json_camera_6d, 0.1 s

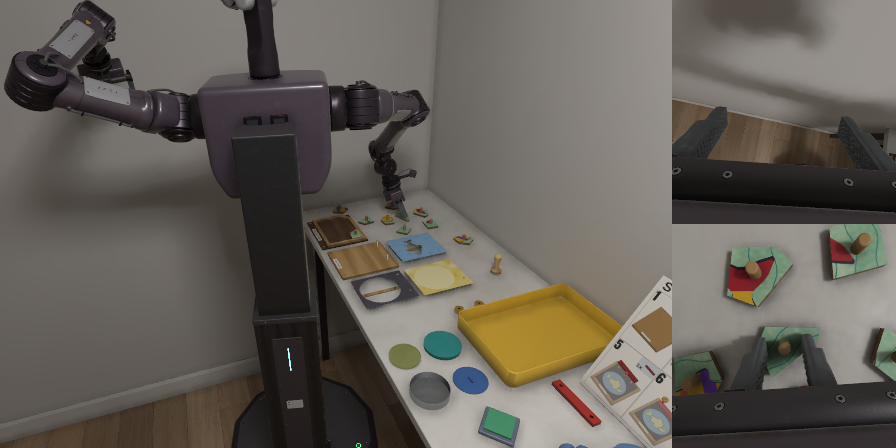R 265 -47 1766, 39 80 46, 6 48 -88, 33. L -662 -372 1329, -15 48 86, 89 -31 33, 110. Base. Camera 1668, -4 -87 -48
{"right": {"position": [0.265, -0.047, 1.766], "rotation": [0.919, -0.369, -0.139, 0.059, 0.477, -0.877], "gripper": 0.033}, "left": {"position": [-0.662, -0.372, 1.329], "rotation": [-0.423, -0.822, 0.381, 0.893, -0.308, 0.327], "gripper": 0.110}, "base": [0.000, 0.000, 0.000]}

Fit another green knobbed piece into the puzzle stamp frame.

{"right": {"position": [0.264, -0.047, 1.766], "rotation": [0.919, -0.369, -0.139, 0.059, 0.478, -0.876], "gripper": 0.000}, "left": {"position": [-0.662, -0.372, 1.329], "rotation": [-0.424, -0.821, 0.381, 0.893, -0.309, 0.326], "gripper": 0.110}, "base": [0.000, 0.000, 0.000]}
